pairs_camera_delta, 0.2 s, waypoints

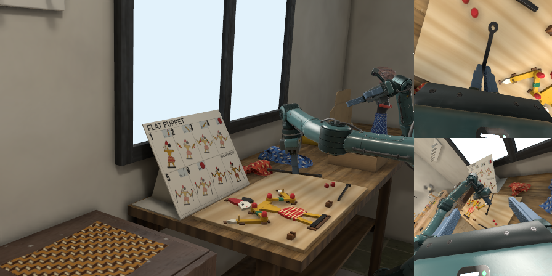R 577 -147 1671, -91 32 -27, -22 19 96, 110. L 317 115 1571, 12 98 16, -28 19 -94, 7. Base. Camera 514, 4 -98 -22

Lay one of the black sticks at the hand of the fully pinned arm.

L: position x=+4 y=-2 z=-13 rotation rx=+0.2 ry=-16.6 rz=-3.9 grip=-7 | base forward=+0 left=+0 turn_left=+0.0
